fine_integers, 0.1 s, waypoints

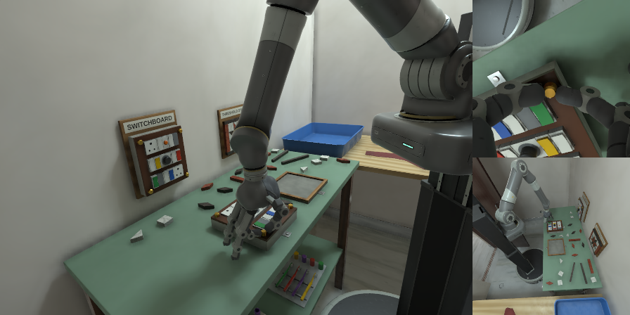R 488 35 866, -7 -2 -100, 92 38 -7, 11, tips 0 -19 158, 30 97 176, 0 15 160, -30 98 175. Base. Camera 532 602 1291, 2 -94 -33, -100 0 -8
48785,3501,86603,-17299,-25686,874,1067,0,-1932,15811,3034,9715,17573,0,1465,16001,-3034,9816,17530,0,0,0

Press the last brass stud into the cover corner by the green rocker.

48780,3499,86748,-17231,-25838,794,1494,0,-2232,15811,3034,9743,17565,0,1765,16001,-3034,9798,17541,4,0,3
